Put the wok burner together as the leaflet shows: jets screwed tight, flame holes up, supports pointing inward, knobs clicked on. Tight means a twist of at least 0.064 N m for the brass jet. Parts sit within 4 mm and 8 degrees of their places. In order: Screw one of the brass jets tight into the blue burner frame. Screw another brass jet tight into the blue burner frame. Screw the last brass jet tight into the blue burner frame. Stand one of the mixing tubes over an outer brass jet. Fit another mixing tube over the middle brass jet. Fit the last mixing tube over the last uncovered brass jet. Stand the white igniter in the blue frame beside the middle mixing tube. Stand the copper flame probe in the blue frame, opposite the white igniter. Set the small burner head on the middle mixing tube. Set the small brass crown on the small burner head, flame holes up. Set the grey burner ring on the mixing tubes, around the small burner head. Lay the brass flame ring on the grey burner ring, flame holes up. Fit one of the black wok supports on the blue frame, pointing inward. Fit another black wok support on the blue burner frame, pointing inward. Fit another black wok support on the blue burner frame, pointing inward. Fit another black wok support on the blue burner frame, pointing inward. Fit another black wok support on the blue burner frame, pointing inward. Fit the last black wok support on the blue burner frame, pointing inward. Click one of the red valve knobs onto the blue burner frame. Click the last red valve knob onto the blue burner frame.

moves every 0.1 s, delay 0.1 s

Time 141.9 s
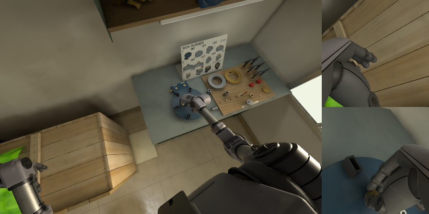C569 R547721340500600499428501570005t515535624i521556625m505554625r488542556l472539551e591648254 L356664221509581443555448435096t515512623i526395624m505394625r484394622l460398603e413633172

R499500500501553499500
R499500500501553499500
R499499500501546499500
R499499500501528499500
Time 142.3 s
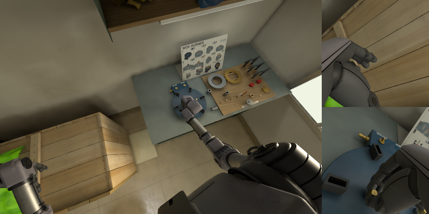C569 R547721340499600499495501600005t515535624i521556625m505554625r488542556l472539551e579652243 L356664221509581443555448435096t515512623i526395624m505394625r484394622l460398603e413633172

hold
hold
R500499500500511500500
R500499500500523500500t502521492i499487495m500489494r500501501
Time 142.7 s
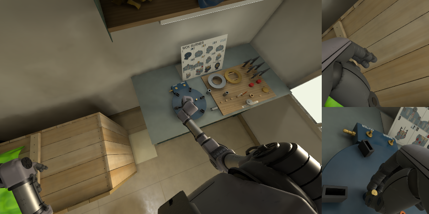C569 R547721340500600500513500599005t515536624i521556625m505554625r488542556l472539551e573653242 L357664221509581443555448435096t515512623i526395624m505394625r484394622l460398603e413633172

R499500500500528499500t504531485i499482491m500484490
R499500500500529499500t504532484i498481491r500501500l500501500
R500499500500529500500t504532485
R500499501500528500500
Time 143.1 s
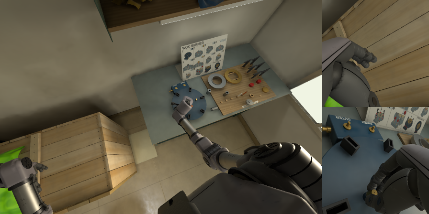C569 R547721340500600500550500586003t515536624i521555625m505554625r488543556l472540551e565654244 L357664221509581443555448435096t515512623i526395624m505394625r484394622l460398603e413633172

R500499501500529500500
R500499500500528500500
R500499500500528500500
R500499500499529500500
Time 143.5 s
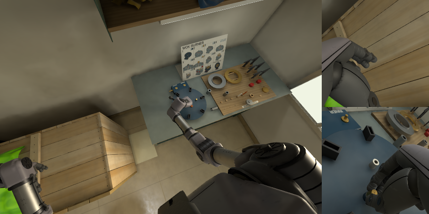C569 R547721340500600501581500559004t515536624i521555625m505554625r488543556l472540551e558653250 L356664221509581443555448435096t515512623i526395624m505394625r484394622l460398603e413633172

R500499500499528500500
R500499500499527500500
R500499500500528500500
R501499499500529500500
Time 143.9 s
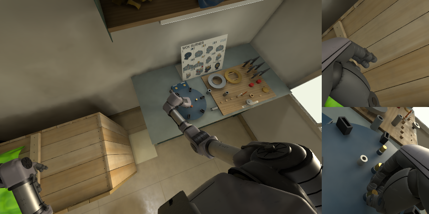C569 R547721340500600500598500522004t513536624i521555625m505555625r488543556l472540551e551650260 L356664221509581443555448435096t515512623i526395624m505394625r484394622l460398603e413633172

R501499499499529500500
R500499499499528500500
R500499499499521500500t509532485i499483492m500483490
R500499499500513500500
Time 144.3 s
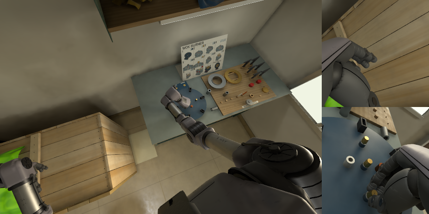C569 R547721340500600500598500482003t510537624i521555625m505553624r488543556l472540551e546645271 L357664221509581443555448435096t515512623i526395624m505394625r484394622l460398603e413633172

R500499500500510500500t510525490i499486494m500489494r500500499l500500499
R500499500500510500500t510524490
R500499500500510501500t511528488i499485493m500488494
R500500500500497500500t511529487i499483493m500487493
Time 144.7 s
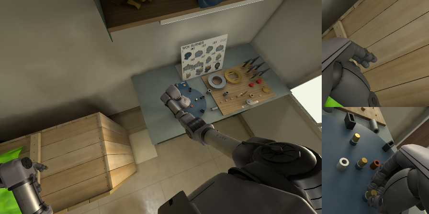C569 R548721340500600500594500467003t511536624i521555625m505553624r488543555l472540550e545643276 L356664221509581443555448435096t515512623i526395624m505394625r484394622l460398603e413633172

hold
hold
hold
hold
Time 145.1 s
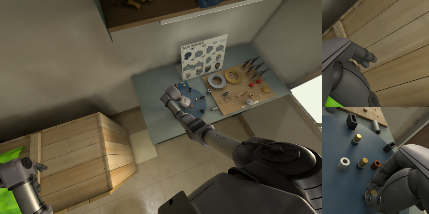C569 R548721340500600500596500472003t516535624i521555625m505552624r488543555l472540550e545643275 L356664221509581443555448435096t515512623i526395624m505394625r484394622l460398603e413633172

Rt503519493i499490496m500493496
Rt500503499i500498499m500499499
Rt500499500i500501500m500501500
hold
Rt501500500i500501500m500501500
Rt501500500i500501500
Rt500497500i500504500m500504500
Rt500493499i501508499m500511500r500498504l500498504
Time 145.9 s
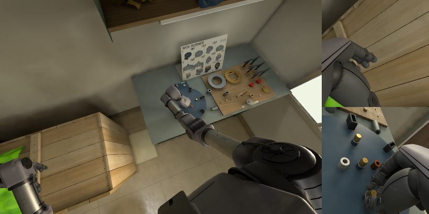C569 R548721340500600500596500471010t516532625i521559626m505555625r488543555l472540550e545643275 L356664221509581443555448435096t515512623i526395624m505394625r484394622l460398603e413633172

Ri501508499m500512500r500499505l500499504
Rt499497500i500505500m500507501r500500506l500499504
Rr500499506l500499505
Rt499501501
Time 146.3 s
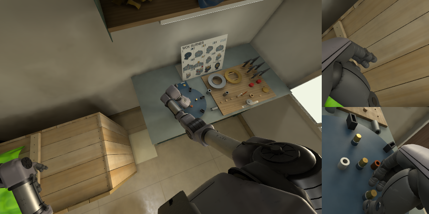C569 R548721340500600500596500471024t515527624i522566625m505566625r488542561l473539555e545643275 L356664221509581443555448435096t515512623i526395624m505394625r484394622l460398603e413633172

Rt500501500i500499500r500498504l500499504
Rt500501500
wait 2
Rt500503500i500498500m500497500
Rt500505500i500496500m500495500
Rt500505500i500495500m500495500
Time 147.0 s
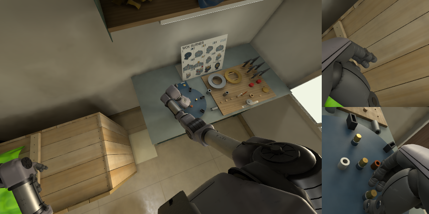C569 R548721340500600500596500471022t515529625i522565625m505565625r489540566l473538559e545643275 L356664221509581443555448435096t515512623i526395624m505394625r484394622l460398603e413633172

Rt500505500i500495500m500494500
Rt500505500i500495500m500494500
Rt500500499i500495500m500494500
Rt500499500i500495500m500494500
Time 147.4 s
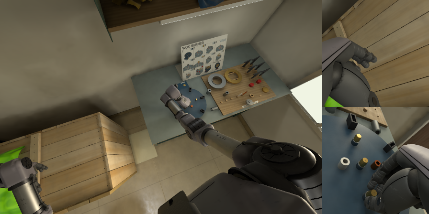C569 R547721340500600500596500471010t515534625i521559625m505558626r489540566l473538559e545643275 L356664221509581443555448435096t515512623i526395624m505394625r484394622l460398603e413633172

Rt500502500i500499500m500496500
Rt501513497i500496498m500497498r500500499l500500499
Rt503525491i499491496m500493495r500500497l500500498
Rt503524490i499490496m500491494l500500497
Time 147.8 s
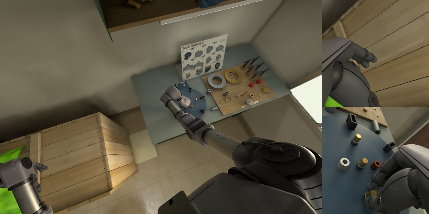C569 R548721340500600500596500471007t515534625i521557626m505554626r489540566l473538559e545643275 L356664221509581443555448435096t515512623i526395624m505394625r484394622l460398603e413633172

Rt502523491i499488496m500490495r500500497
Rt502523491i499487495m500490495r500500497l500500498
Rt503526489i499486494m500488494l500500498
Rt502522491i499488495m500491495r500500497l500500498
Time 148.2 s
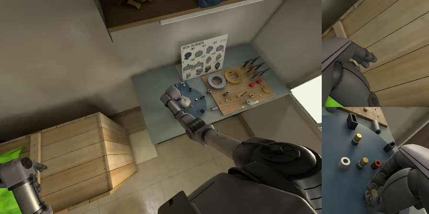C569 R547721340500600500596500471004t515536624i521556625m505554625r489540562l473538556e545643275 L356664221509581443555448435096t515512623i526395624m505394625r484394622l460398603e413633172

Rr500501497l500500498
Rl500501498
R501500500500502500500t503526490i499487495m500490495r500501498l500501498
R501500500500508500500t503530486i499485493m500488493r500501498l500501498
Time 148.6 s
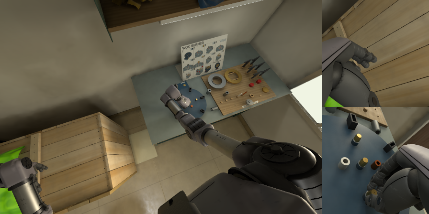C569 R547721340500600500596500471004t515536624i521556625m505553625r488541558l473538554e545643275 L356664221509581443555448435096t515512623i526395624m505394625r484394622l460398603e413633172

R501500500500512500500
R501500499500514500500t504530486i499485494r500501499l500501499
R501500499500515500500i499486494m500487493r500501499
R500500499500516500500r500501499l500501499
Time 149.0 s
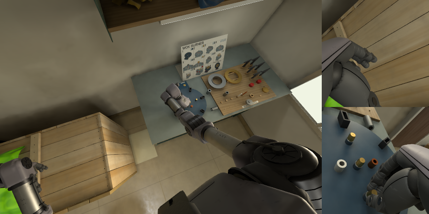C569 R548721340500600500591500458004t513536624i521555625m505554625r488542556l473539552e544641279 L356664221509581443555448435096t515512623i526395624m505394625r484394622l460398603e413633172

R500500499500515500500t506530486l500501499
R500500499500515500500t507530486
R500500499500514500500t509533484i499485494m500484491
R500500498500514500500t510535482i499485493
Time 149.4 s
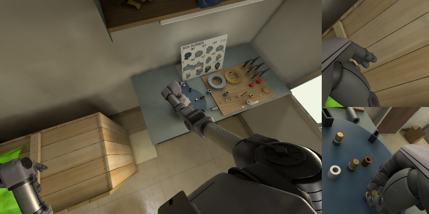C569 R548721340501600501579500439004t511536624i521555625m505554625r488543555l472540550e543637285 L356664221509581443555448435096t515512623i526395624m505394625r484394622l460398603e413633172

R500500500500496500500
R500500500
hold
hold
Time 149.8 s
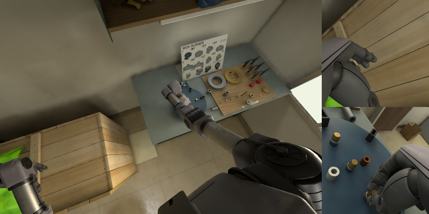C569 R548721340501600500578500438003t512536624i521555625m505554625r488543555l472540550e542636286 L356664221509581443555448435096t515512623i526395624m505394625r484394622l460398603e413633172

hold
Rt506522492i499490497m500490495
Rt501504499i500498499m500498499
Rt500499500i500501500m500501500
hold
Rt501500500i500501500m500501500
Ri500501500m500501500
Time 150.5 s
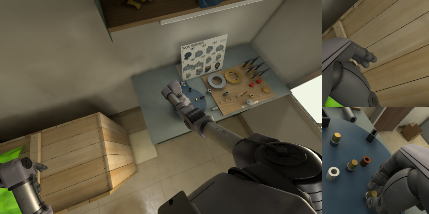C569 R548721340501600500578500438009t512533625i521557625m505556625r488543555l472540550e543637286 L356664221509581443555448435096t515512623i526395624m505394625r484394622l460398603e413633172

Rt501497500i500504500m500504500
Rt502494499i501509500m500509500r500498504l500498504
Rt502494499i501509500r500497506l500499504
Rt502497500i500505500r500498508l500499505
Ri500501500l500499505
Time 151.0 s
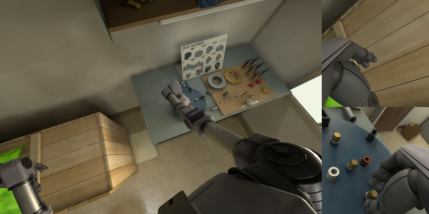C569 R548721340501600501578500437022t514528624i522566625m505564625r489540560l473539554e543637286 L357664221509581443555448435096t515512623i526395624m505394625r484394622l460398603e413633172

Rr500500504
Rl500499503
Rr500500502
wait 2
R500490500
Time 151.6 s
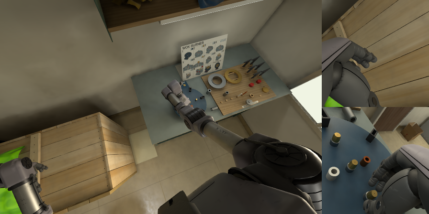C569 R548721340501600501578500437023t515528624i522566625m505565626r489540566l473538559e543637286 L356664221509581443555448435096t515512623i526395624m505394625r484394622l460398603e413633172

R500482500499498500500t500499500i500502500m500502500
R503481501497488501500t500495500i500505500m500506500
R506485503495477503500t500492500i501508500m500509500
R507491505493469503500t500491500i501508500m500508500
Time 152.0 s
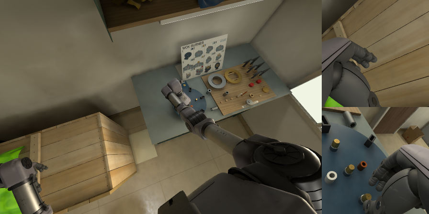C569 R548716341500600499582499443026t515526624i522568625m505568626r489540566l473538559e545640282 L356664221509581443555448435096t515512623i526395624m505394625r484394622l460398603e413633172

R508496506492464503500
R507499506491463502500t500497500
R508499505491462500500
R507499506491462499500
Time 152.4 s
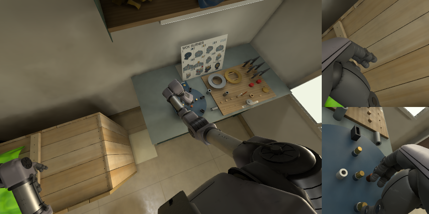C569 R551713342499599487599500489043t515518624i523576625m505575626r489540566l473538559e549644276 L356664221509581443555448435096t515512623i526395624m505394625r484394622l460398603e413633172

R506499506491461498500
R506499505492462497500
R505499504493463496500
R506499504493462495500
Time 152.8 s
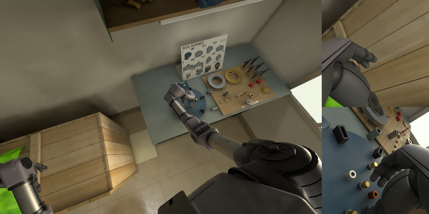C569 R554712344512596476590499543043t515518624i523576625m505575626r489540566l473538559e552647269 L356664221509581443555448435096t515512623i526395624m505394625r484394622l460398603e413633172

R506499504493462493500
R506499504494462492500
R505499503496462493500
R506499502497462492500
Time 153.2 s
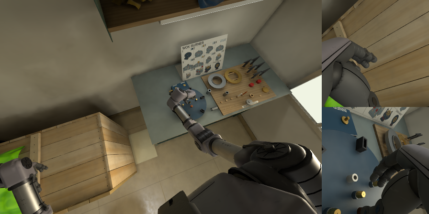C569 R558711347536591480549499587043t515518624i523576625m505575626r489540566l473538559e559651259 L356664221509581443555448435096t515512623i526395624m505394625r484394622l460398603e413633172

R507500501498462491500
R507500502499462491500
R508499502500462491500
R507499501501466492500
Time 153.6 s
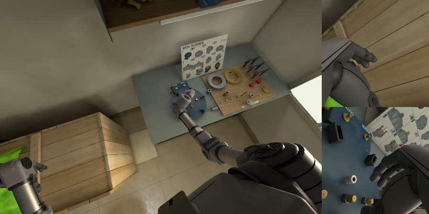C569 R561711348552586499502500600043t515518624i523576625m505575626r489540566l473538559e566653251 L356664221509581443555448435096t515512623i526395624m505394625r484394622l460398603e413633172

R507500501502469493500
R506500501502475495500
R505500500502481497500
R503500500501489499500
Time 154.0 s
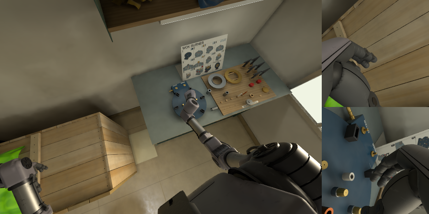C569 R563710349556579525459500591043t515518624i523576625m505575626r489540566l473538559e578653244 L357664221509581443555448435096t515512623i526395624m505394625r484394622l460398603e413633172

hold
hold
hold
hold
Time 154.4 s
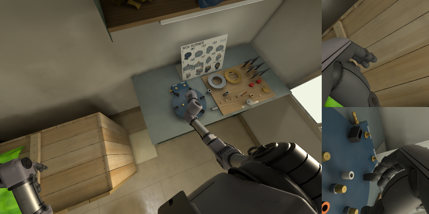C569 R564710350554578531450500587043t515518624i523576625m505575626r489540566l473538559e581652242 L356664221509581443555448435096t515512623i526395624m505394625r484394622l460398603e413633172

hold
B498497495
B493490481
B486481463
B481475449
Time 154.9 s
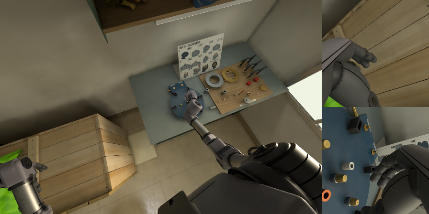C569 R565714350554579531450500587043t515518624i523576625m505575626r489540566l473538559e580656244 L357667222509581443555448435096t515512623i526395624m505394625r484394622l460398603e413636171

B478471442
B480474447
B485480461
B492490480
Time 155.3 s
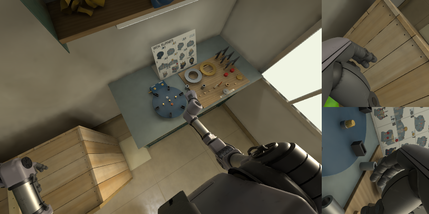C569 R568708349554579530452500588043t515518624i523576625m505575626r489540566l473538559e580650242 L358662224508581442554448434096t515512623i526395624m505394625r484394622l460398603e413631172

hold
hold
hold
hold
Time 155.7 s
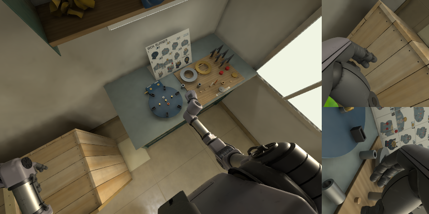C569 R561710348553579531450500587043t515518624i523576625m505575626r489540566l473538559e578652241 L354664219509581443555448435096t515512623i526395624m505394625r484394622l460398603e411633171

R500500500
hold
hold
R500514500
R500527500
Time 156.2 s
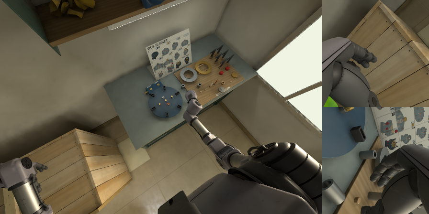C569 R561710349554579531450500587043t515518624i523576625m505575626r489540566l473538559e578652241 L354664219509581443555448435096t515512623i526395624m505394625r484394622l460398603e410633171

R499529499500499500500
R499524500
R500514500
hold
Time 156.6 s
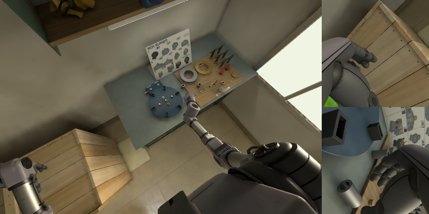C569 R561722348554578531450500586043t515518624i523576625m505575626r489540566l473538559e575652244 L354664219509581443555448435096t515512623i526395624m505394625r484394622l460398603e410633171

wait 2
R500500500
R500501500
R500508500
R500516501
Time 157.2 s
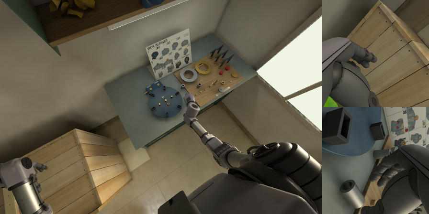C569 R561722348553579531450500586043t515518624i523576625m505575626r489540566l473538559e575652244 L354664219509581443555448435096t515512623i526395624m505394625r484394622l460398603e410633171

R500520500
R500520500
R500515500
R500509500
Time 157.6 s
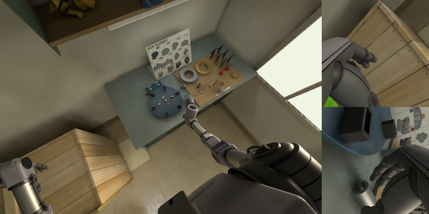C569 R561730348554578531450500586043t515518624i523576625m505575626r489540566l473538559e573652247 L354664219509581443555448435096t515512623i526395624m505394625r484394622l460398603e410633171

R500504500
hold
hold
Rt500503500i500499500m500498500
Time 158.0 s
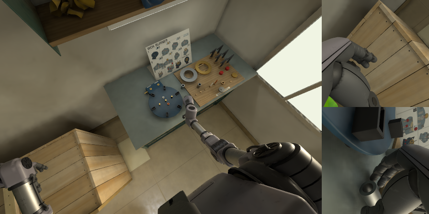C569 R561732349553578531450500586043t515518624i523576625m505575626r489540566l473538559e573652249 L354664219509581443555448435096t515512623i526395624m505394625r484394622l460398603e410633171

Rt500506500i500496500m500494500
hold
Rt500505500i500496500m500494500
Rt500504500i500496500m500494500
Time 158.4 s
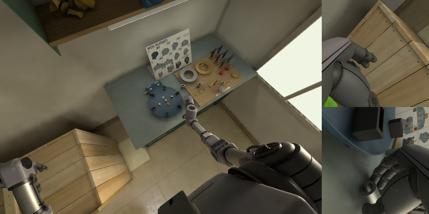C569 R561732349553579531450500586033t515523624i523572625m505570626r489540566l473538559e573652249 L354664219509581443555448435096t515512623i526395624m505394625r484394622l460398603e410633171

Rt500504500i500496500m500494500
Rt500505500i500496501m500494500
Rt500502500i500496501m500497500
Rt500500499i500495500m500500499
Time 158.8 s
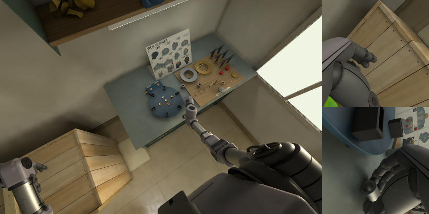C569 R561732349553579531450500586025t515526625i522568626m505564626r489540566l473538559e573652249 L354664219509581443555448435096t515512623i526395624m505394625r484394622l460398603e410633171

Ri499493499m500500499
Rt500503499i500498499m500498499
Rt501512498i500495499m500494499r500500499l500500499
R500500500t502521495i499492498m500490497r500500497l500500497
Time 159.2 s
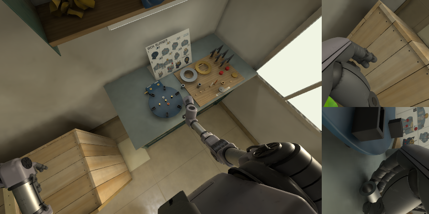C569 R561732349553579531450500586024t514525624i522564625m505564625r489540566l473538559e573652249 L354664219509581443555448435096t515512623i526395624m505394625r484394622l460398603e410633171

Rt503525492i499488496m500488495
Rr500500497
Ri499488496r500500497l500500498
Rl500500498
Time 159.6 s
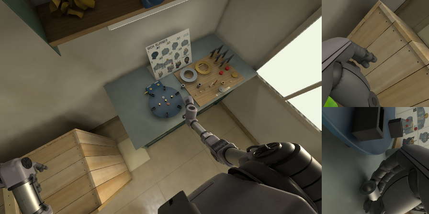C569 R561732349553578531450500586020t515528624i522564625m505562625r489540563l473538556e573652249 L354664219509581443555448435096t515512623i526395624m505394625r484394622l460398603e410633171

Rr500500497l500500498
Rl500501498
Rr500501497l500501498
hold
R500497500r500501498l500501498
R500491500
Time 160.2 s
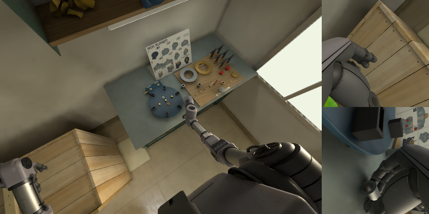C569 R561732349553578531450500586020t515528624i522564625m505562625r488541558l473539553e573652248 L354664219509581443555448435096t515512623i526395624m505394625r484394622l460398603e410633171

R500481500500500501500
R500471500499500502500r500501499l500501499
R498468497496499506500
R495473494491497514500
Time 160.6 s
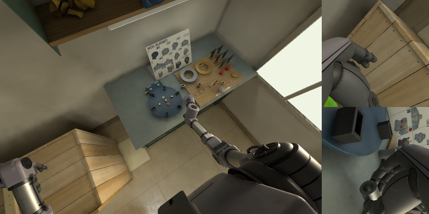C569 R561725348552580531450499586020t515528624i522564625m505562625r488542557l472540551e575652245 L354664219509581443555448435096t515512623i526395624m505394625r484394622l460398603e410633171

R491478491487495521500
R488484489483493525500
R486488487481493527500
R486490488479493527500
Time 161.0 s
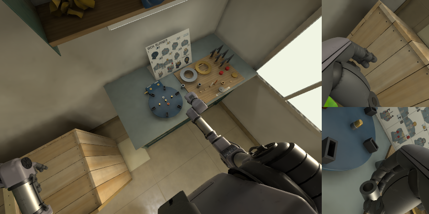C569 R557716344527594519444500583020t515528624i522564625m505562625r488542556l472540551e585650243 L354664219509581443555448435096t515512623i526395624m505394625r484394622l460398603e410633171

R486492488478493527500
R486492489477493527500
R487492489476493527500
R487492489476493526500
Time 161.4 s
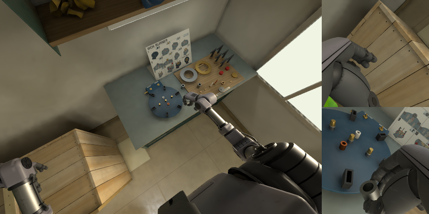C569 R549713338489599490435500576020t515528624i522564625m505562625r488542556l472540551e599644252 L354664219509581443555448435096t515512623i526395624m505394625r484394622l460398603e410633171

R487493489475494526500
R487495491477494523500
R489495493479495520500
R491496494482496516500
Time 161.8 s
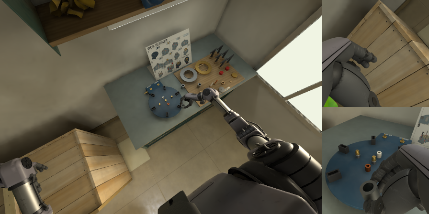C569 R541709331457578454427500568020t515528624i522564625m505562625r488542556l472540551e599639268 L354664219509581443555448435096t515512623i526395624m505394625r484394622l460398603e410633171

R493498495486497512500
R496499497492498506500
R499500499
R500500500499500500500
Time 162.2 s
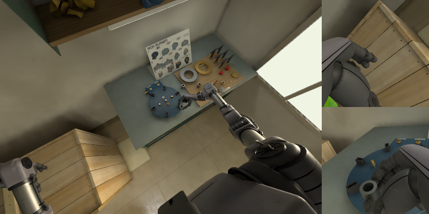C569 R538707329449562441424499565020t515528624i522564625m505562625r488542556l472540551e594639273 L354664219509581443555448435096t515512623i526395624m505394625r484394622l460398603e410633171

hold
B501499501
B505492509
Rt502523493m500488495r500501500 B512480523
